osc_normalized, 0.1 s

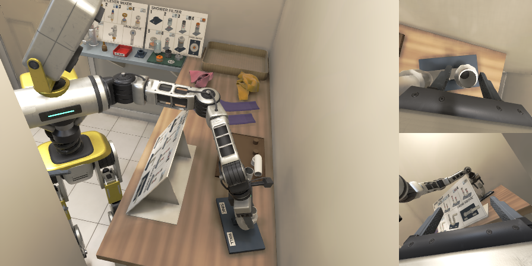R 216 -59 136, 46 85 26, 85 -34 -41, 110. L 576 446 136, 27 33 -90, 78 -62 0, 63. Base. Camera 878 -15 923, -61 43 -67, 50 86 10

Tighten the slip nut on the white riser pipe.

[0.000, 0.000, 0.000, 0.000, 0.000, 0.000, -1.00, 0.001, -0.002, 0.000, -0.124, 0.083, 0.074, -0.15, 0.000, 0.000, 0.000]
